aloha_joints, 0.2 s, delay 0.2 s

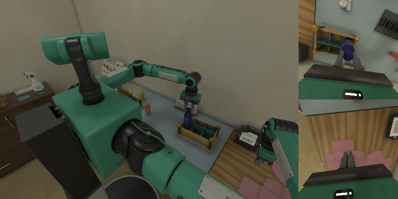R joints 76 88 -77 109 -91 89 -75, 459 -539 180, 1 0 -100, 100 10 1, 4. L joints 95 -2 -90 82 93 -91 94, 535 -149 229, 2 1 -100, -17 99 0, 29. Torso joints 659. Base. Camera -91 -458 772, 57 60 -56, 70 -71 -6
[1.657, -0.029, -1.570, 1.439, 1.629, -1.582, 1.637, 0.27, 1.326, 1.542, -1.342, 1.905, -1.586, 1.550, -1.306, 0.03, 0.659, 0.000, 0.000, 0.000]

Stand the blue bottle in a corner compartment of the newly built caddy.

[1.577, -0.030, -1.641, 1.442, 1.560, -1.495, 1.649, 0.00, 1.325, 1.543, -1.343, 1.905, -1.587, 1.548, -1.307, 0.06, 0.660, 0.000, 0.000, 0.000]
